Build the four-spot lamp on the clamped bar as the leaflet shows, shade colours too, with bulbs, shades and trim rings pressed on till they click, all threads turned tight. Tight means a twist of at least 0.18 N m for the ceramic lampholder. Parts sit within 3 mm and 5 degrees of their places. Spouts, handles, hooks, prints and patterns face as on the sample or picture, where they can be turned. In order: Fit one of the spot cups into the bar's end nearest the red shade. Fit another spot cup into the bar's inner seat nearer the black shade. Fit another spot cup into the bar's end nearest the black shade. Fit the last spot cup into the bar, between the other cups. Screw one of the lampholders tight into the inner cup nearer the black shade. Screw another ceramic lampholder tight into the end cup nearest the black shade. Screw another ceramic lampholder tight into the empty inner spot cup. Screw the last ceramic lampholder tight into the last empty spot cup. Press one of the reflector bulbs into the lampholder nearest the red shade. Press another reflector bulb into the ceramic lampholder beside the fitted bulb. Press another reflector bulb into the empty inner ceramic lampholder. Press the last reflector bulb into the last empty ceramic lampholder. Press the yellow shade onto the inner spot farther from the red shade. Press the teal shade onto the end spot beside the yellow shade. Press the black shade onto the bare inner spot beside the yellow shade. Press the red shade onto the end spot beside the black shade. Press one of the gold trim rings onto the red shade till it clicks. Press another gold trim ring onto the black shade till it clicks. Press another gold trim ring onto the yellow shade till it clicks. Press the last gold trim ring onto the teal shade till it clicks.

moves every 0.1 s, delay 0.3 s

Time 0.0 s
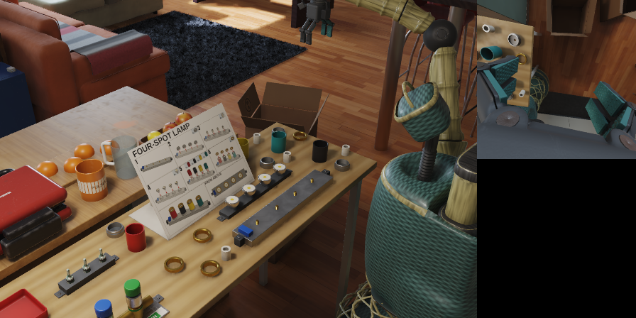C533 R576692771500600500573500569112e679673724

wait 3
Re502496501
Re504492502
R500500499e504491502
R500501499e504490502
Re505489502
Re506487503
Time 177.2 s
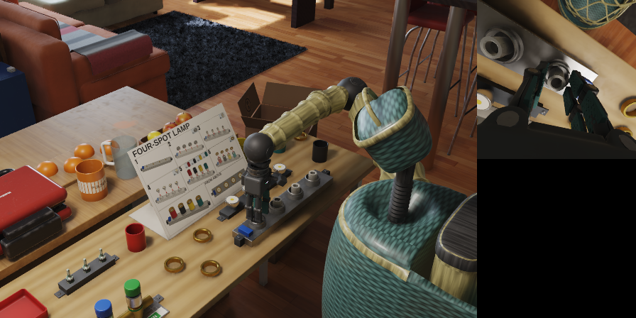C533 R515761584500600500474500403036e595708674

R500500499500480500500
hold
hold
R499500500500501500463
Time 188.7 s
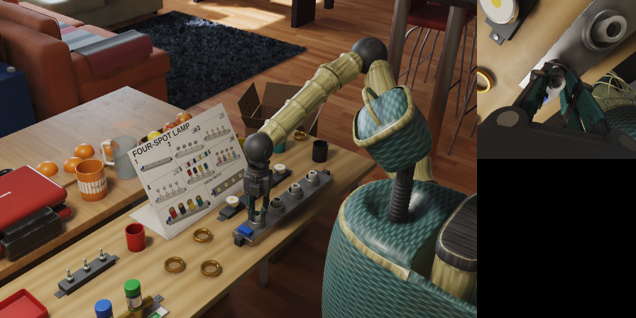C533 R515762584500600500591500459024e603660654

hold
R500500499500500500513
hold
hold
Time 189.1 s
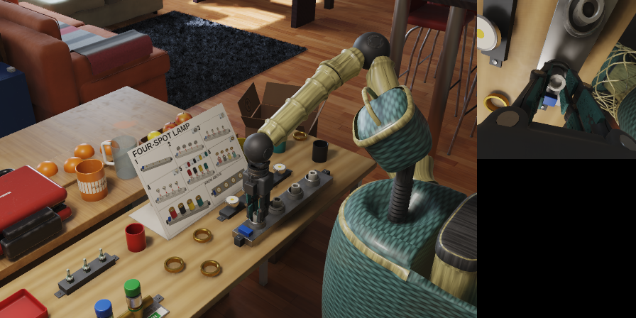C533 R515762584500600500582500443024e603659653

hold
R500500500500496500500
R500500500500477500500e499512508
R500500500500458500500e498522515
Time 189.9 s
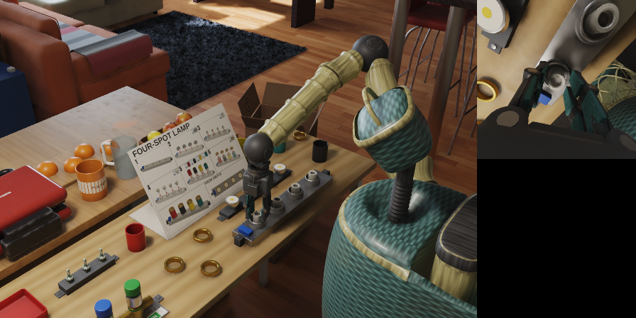C533 R515762584500600500598500481037e602666658

R500500500500447500500
R499500500500447500500e497520510
R500500499500447500500e496521510
R500501500500447500500e496520509
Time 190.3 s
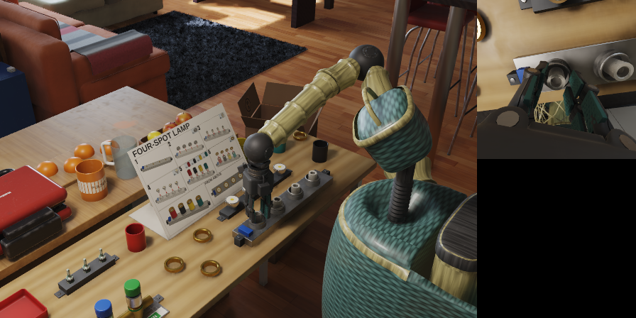C533 R515762584500600500582500558037e601675663

R500500500500447500500e497518508
R500500499500447500500e496519507
R499501499500447500500
R499500500500447500500e497517506
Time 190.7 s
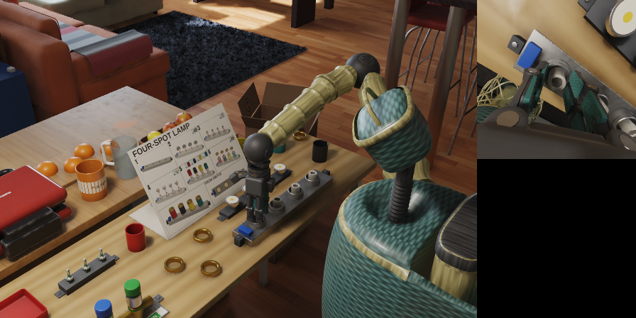C533 R515762585500600500516500599037e600684667

R500500500500447500500e497518506
R501500500500447500500e497517505
R500500500500446500500e496516504
R500500499500447500500e496516504
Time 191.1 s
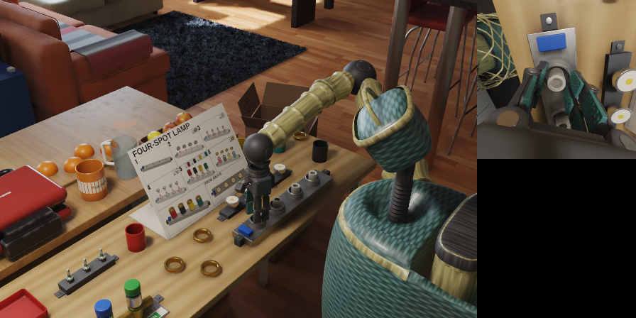C533 R515762584500600500440500580037e599691670

R500500499500447500500e496516504
R500500500500447500500e497515504
R500501500500447500500e496515503
R500500500500447500500e497514503
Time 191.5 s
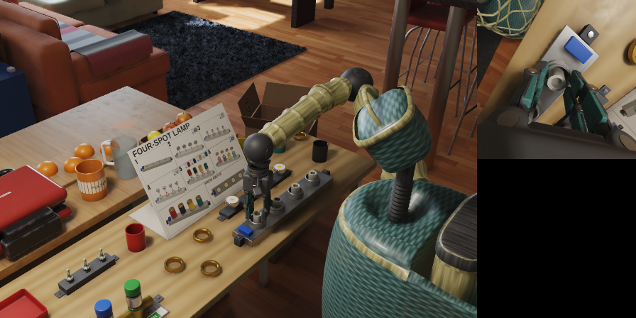C533 R515762584500600500401500513037e597698672

R500500499500447500500e496515503
R500500499500447500500
R499500499500447500500e496515503
R500500500500447500500
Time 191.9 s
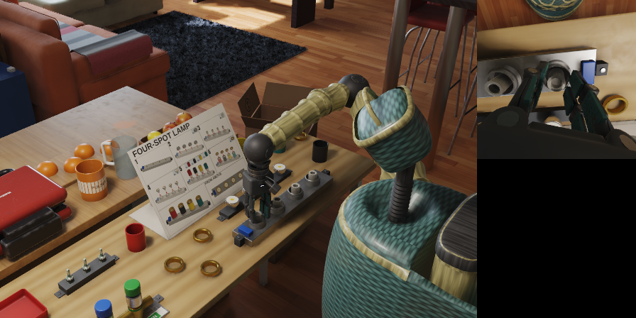C533 R515762584500600500422500438037e596705674

R500501500500447500500e496513501
R500500500500447500500e496513501
R500500499500446500500e496516502
R500500500500451500463
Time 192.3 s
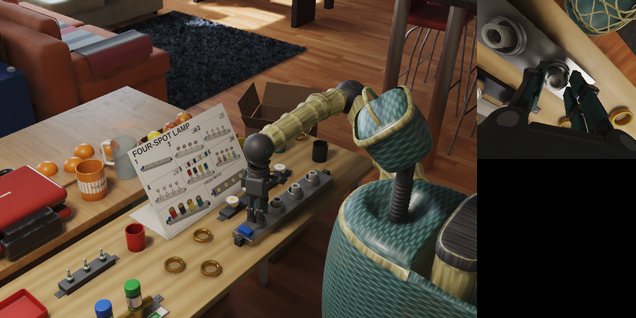C533 R515762584500600500490500400037e595710675

R500501500500470500500
R500502499500489500500
R500502499
hold
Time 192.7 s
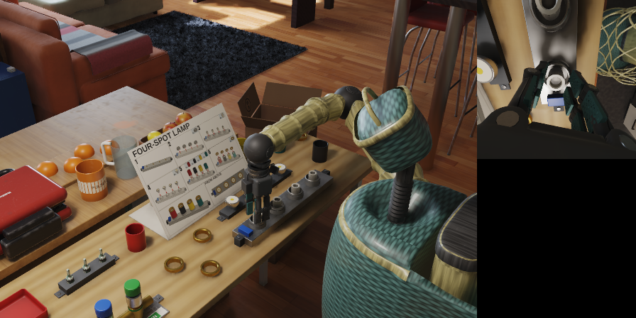C533 R515762585500600500560500420033e594715675

hold
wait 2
R500502499500522500500e499499499
R500502499500544500500
R500502499500553500500e502489498
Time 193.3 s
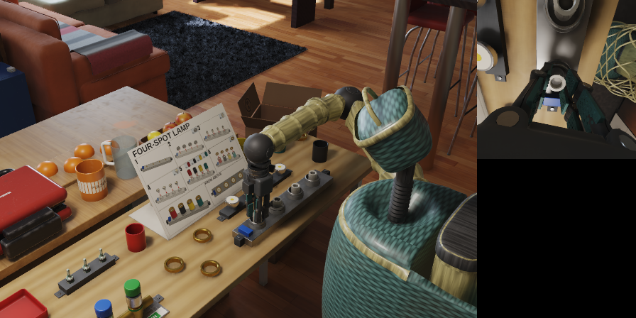C533 R515762585500600500563500422024e594715675

R500502499500554500500
R500502499500554500500e502488498
R500502499500554500500e501488497
R500502499500554500500e502488498
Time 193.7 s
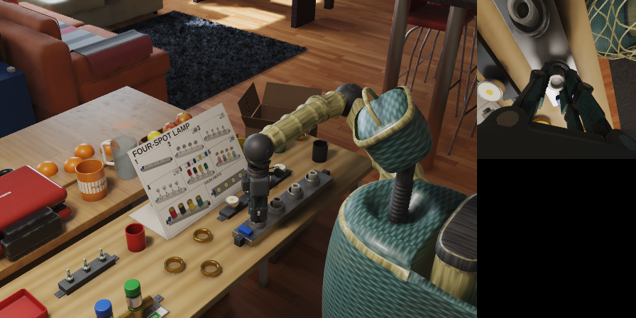C533 R515762585500600500498500400024e595710674

R500502499500554500500
R500502499500554500500e503486497
R500502499500554500500e502488497
R500502499500554500500e502488497
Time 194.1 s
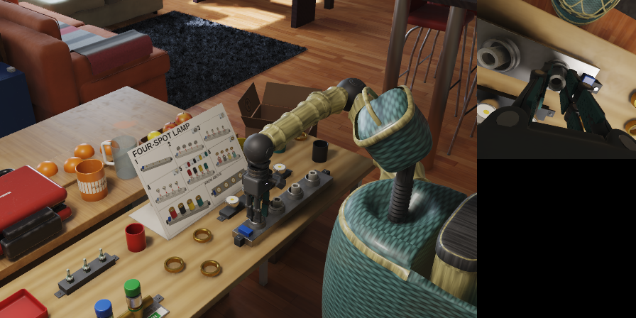C533 R515762584500600500420500439024e596704673

R500501499500554500500
R500501499500554500500e503485496
R500501499500554500500e502487496
R500501499500553500500
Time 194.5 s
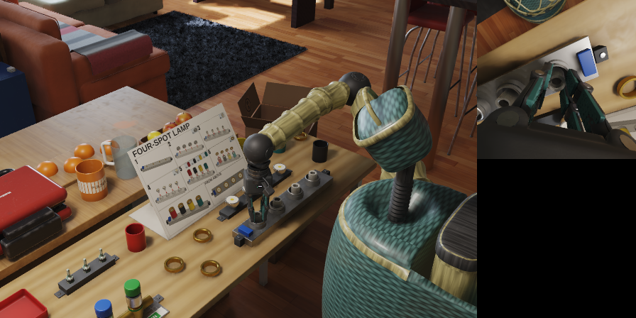C533 R515762584500600500400500504024e597698672

R500501499500553500500e502485495
R500501499500553500500
R500501499500553500500e502485494
R500501499501553500500e502485494
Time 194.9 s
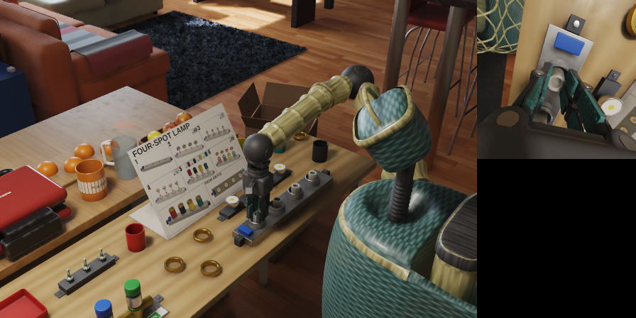C533 R515762584500600500434500575024e599692670

R500501499501552500500
R500501499501553500500e501482493
R500501499501553500500
R500501499500553500500e501481491
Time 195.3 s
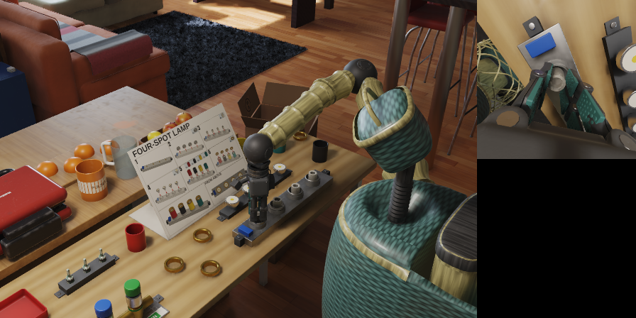C533 R515762584500600500506500600024e600684667

R500501499501553500500e502482492
R500501499501552500500
R500501499500552500500e501479488
R500501499500553500500e501480488
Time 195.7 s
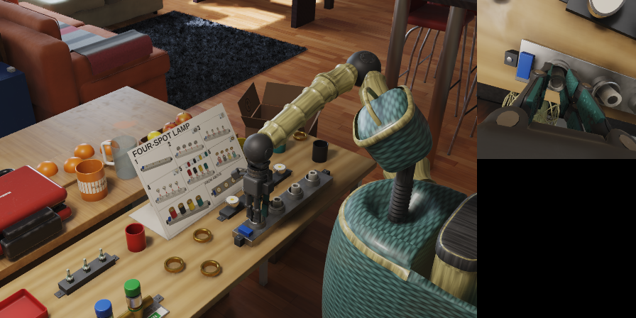C533 R515762584500600500576500565024e601677664

R500500499500551500500e501480488
R500500499500541500500
R500500499500528500500e500488492
R500500499500516500500
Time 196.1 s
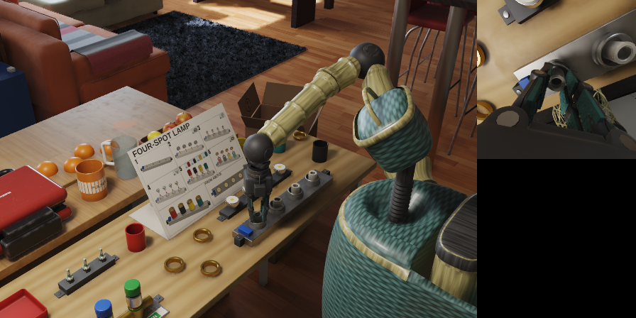C533 R515762584500600500600500493024e602668659

R500500500500507500500
hold
R500500499
hold
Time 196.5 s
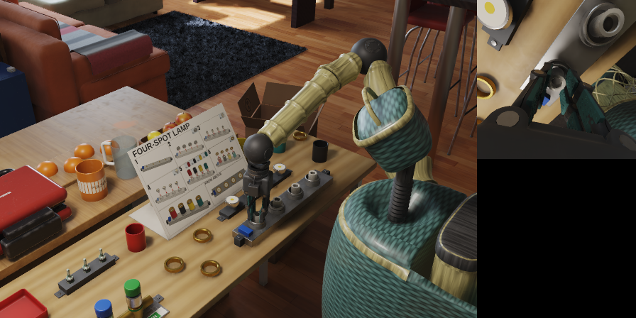C533 R515762584500600500595500468024e602665657

hold
R500500499500501500513
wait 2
R500500500
R500500500500489500500
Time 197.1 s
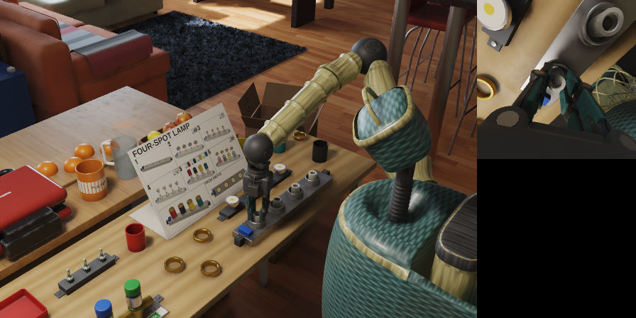C533 R515763584500600500595500468030e602664657

R500500500500468500500e499515509
R500500500500454499500e497522513
R500500500500450499500e497522513
R499500500500450500500
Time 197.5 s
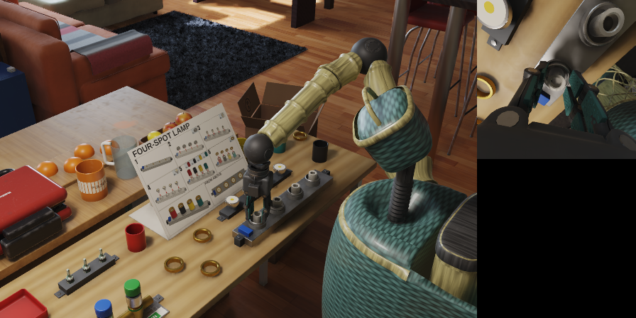C533 R515762584500600500598500480037e602667658

R500500499500449500500e497520510
R500500499500449500500
R500501500500449500500e497520509
R500501500500461500463
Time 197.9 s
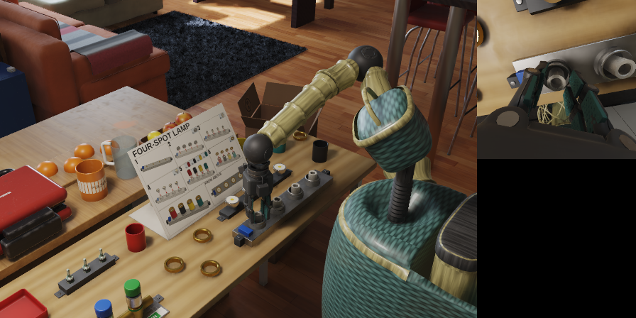C533 R515762584500600500585500552037e601676663

R500502500500482500500
R500501500500496500500
R500501499
hold
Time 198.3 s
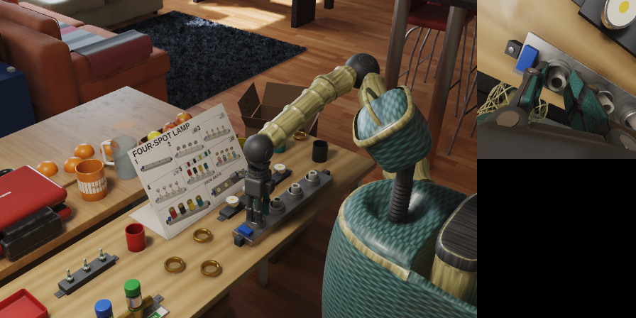C533 R515763584500600500538500593027e600682666

hold
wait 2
R500501499500514500500e500497498
R500501499500529500500
R500501499500537500500e500488494
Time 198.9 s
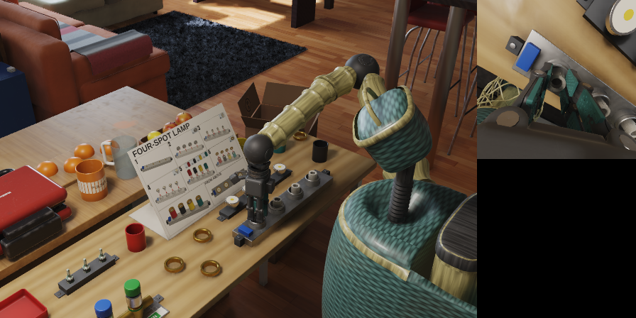C533 R515763584500600500537500593024e600682666

R500501499500538500500
R500501499500535500500e500488494
R500501499500530500500
R501501499500520499500
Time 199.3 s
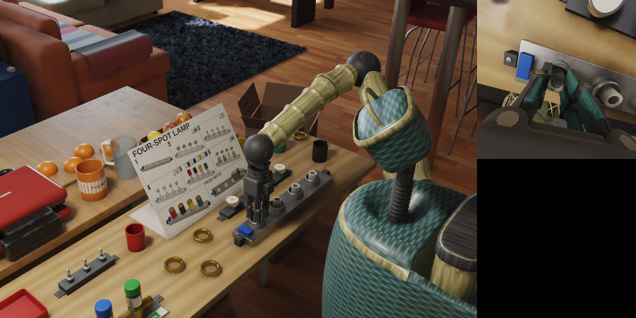C533 R515763584500600500571500570024e601677664

R500502499500509500500
hold
hold
R500502499500503500516
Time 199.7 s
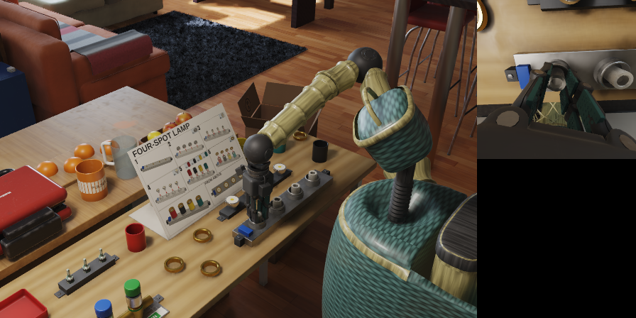C533 R515763584500600500587500550025e601675663

hold
hold
R500500500
R500498500
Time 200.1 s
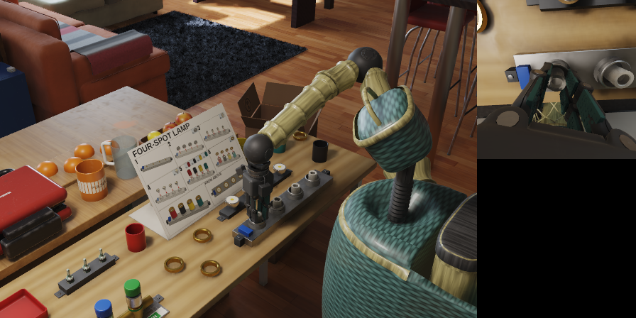C533 R515763584500600500587500549040e601674663

R500490500
R498483501500499500500e505496499
R492484508500495500500e504501501
R485490517500491500524e501506503
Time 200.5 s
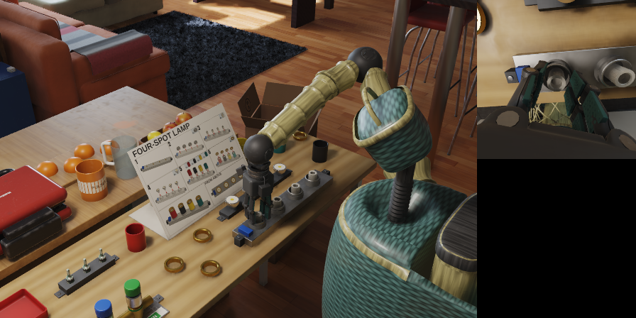C533 R515762584500600500588500548041e602674662

R479496525500487499500e498512506
R475500530500484499500e495515507
R474502531500483500500e495515507
R474503530500484501500e495513506
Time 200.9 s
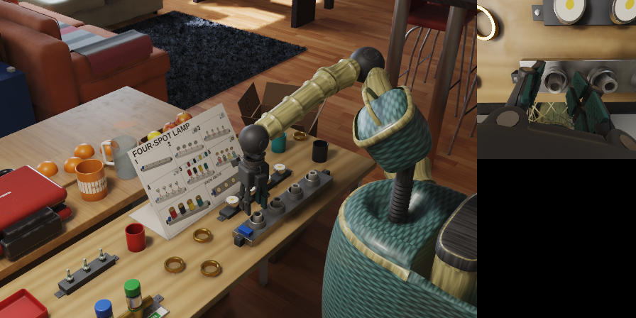C533 R509757591500600500581500558065e602676664

R478502526501486501500e494511504
R482502521501488500500e494509503
R488501513501493500500e495505501
R493500508501497500500
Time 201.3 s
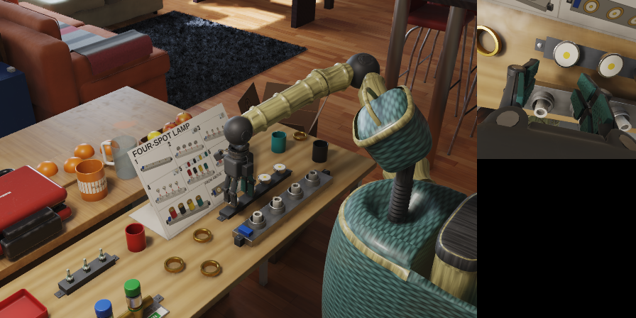C533 R498758604500600500565500576065e600682666

hold
R499500501
hold
hold
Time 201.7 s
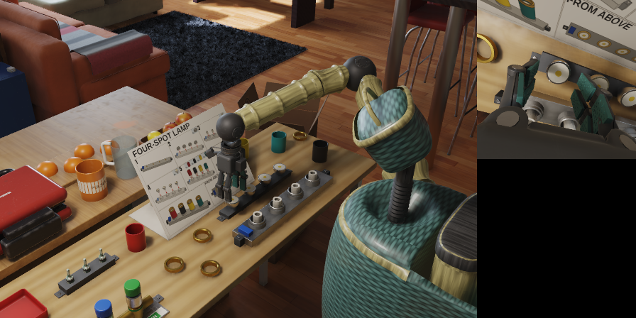C533 R495758608500600500559500580065e598683666

R500507500
R501516501
R501520501
R500519501e498511505
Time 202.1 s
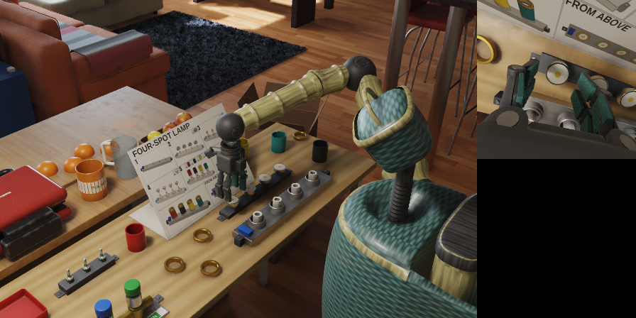C533 R495759608500600501560499580065e598684667

R500515500
R500511500
R500505500
R500501499
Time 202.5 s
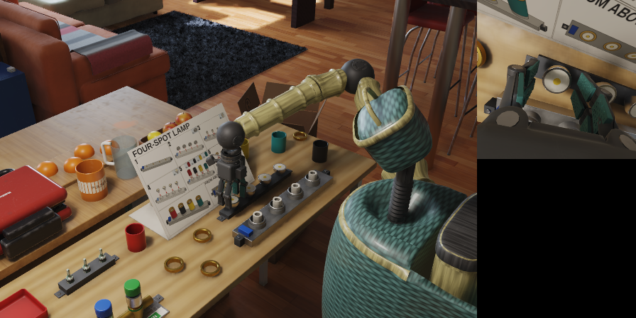C533 R495767609500600500560499580065e597688668

hold
R500500500500500500460
R500500500500500500460
R500500500500500500460
R499500499500500500460
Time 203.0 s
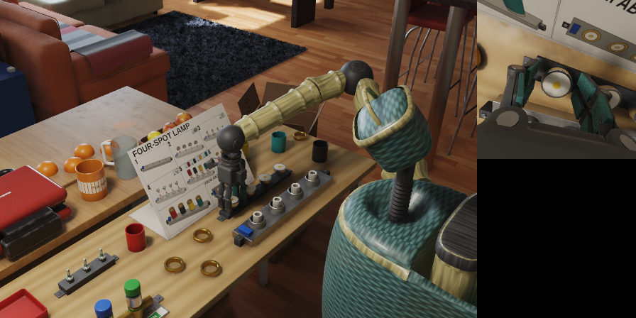C533 R495768609500600501560499580065e597688668

R499500499500500500490
R500500499500500500490
R500500500500500501490
R500500500
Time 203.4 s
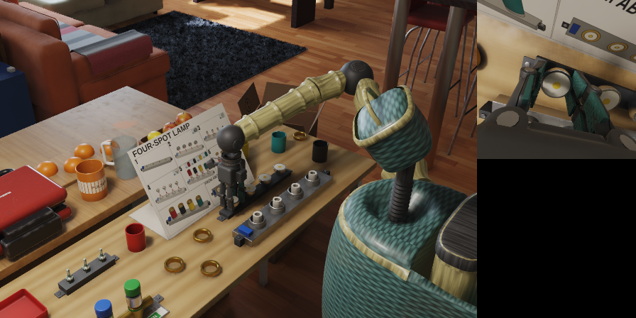C533 R495768609500600500560499580044e596688668

hold
hold
hold
hold
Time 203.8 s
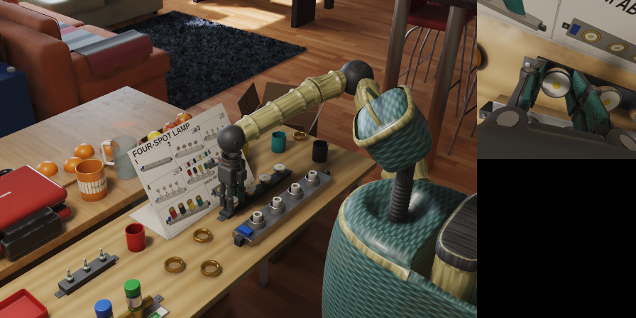C533 R495768609500600500560500580044e597688668

R500488499
R502476496500498499500e504491497
R509468486500494500500e506488496
R516469475500490500500e507486495
R521472466500488500500e506485494
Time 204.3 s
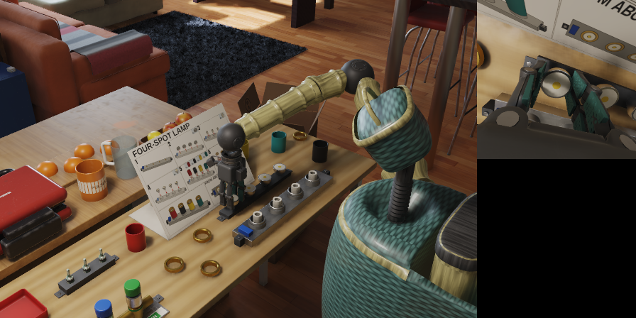C533 R495763608500600500559500581044e598686667

R523478463499488499500e503487494
R520483467499490499500e501489495
R516488474499492499500e500492496
R511493482500495499500e499495497
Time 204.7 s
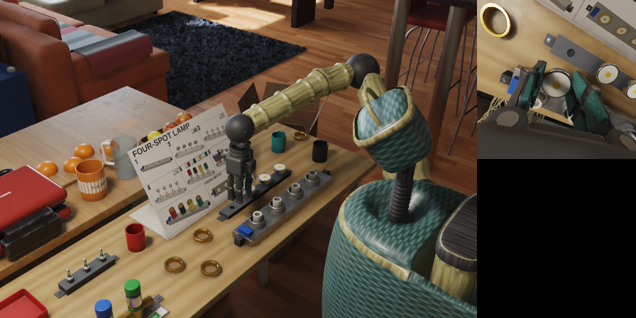C533 R504752595499600501545500589044e601680665

R506495489500497500500
R502497495
R501499499
hold
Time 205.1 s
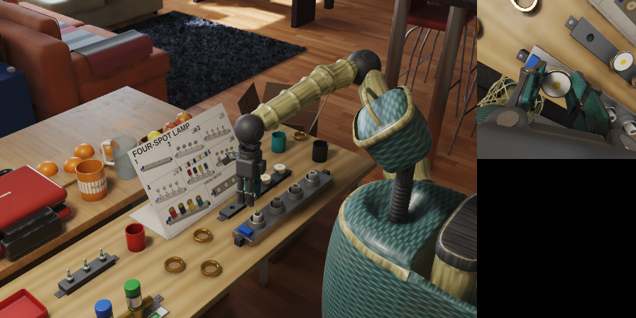C533 R509748587500600501537500593044e601677664

hold
R507503496
R514507493
R515509493
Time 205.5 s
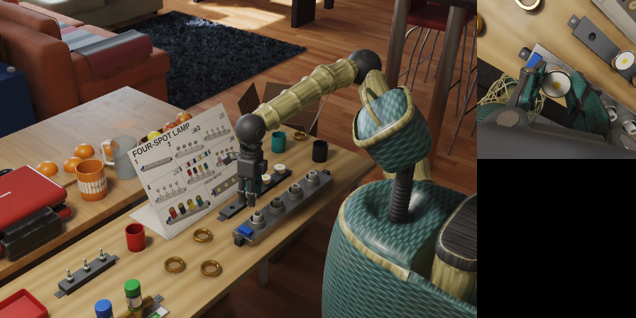C533 R509748587500600500537500593044e601677664

R510509496
R505511498e499506503
R501512499e496508504
R500512499
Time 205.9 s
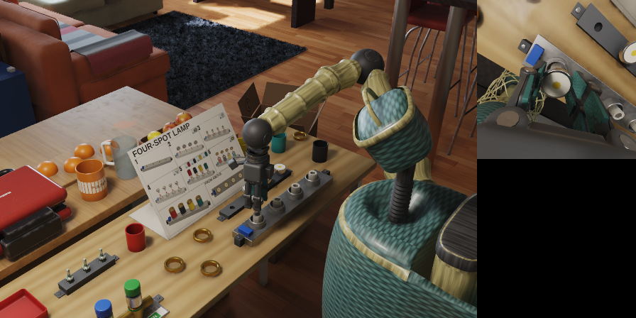C533 R515751584499600500537500593044e603677664

R500512499
R500513499
R500515499
R500515499
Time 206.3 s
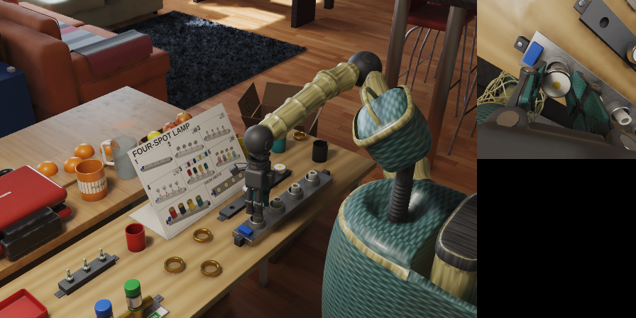C533 R515756584500600500537500593044e602679665

hold
hold
R500512499
R500509499
R500505499
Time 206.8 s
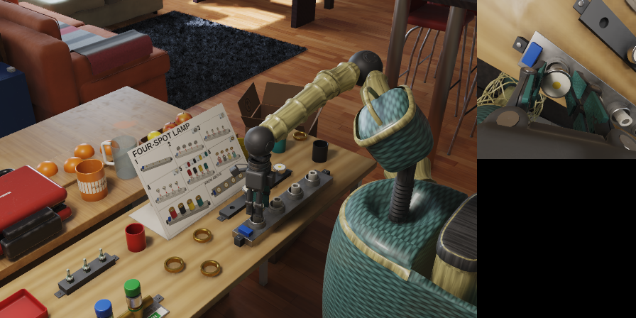C533 R515756584499600501537499593044e602679665

R500502499e499505502
R500500499
R500499499
hold
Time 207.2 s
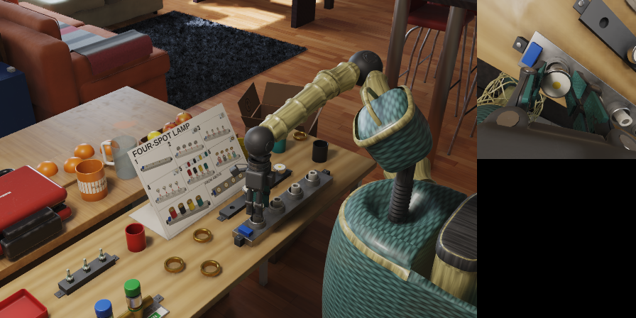C533 R515756584499600501537499593044e602679665

R500499499499500499500
hold
hold
R500500500
R500501499
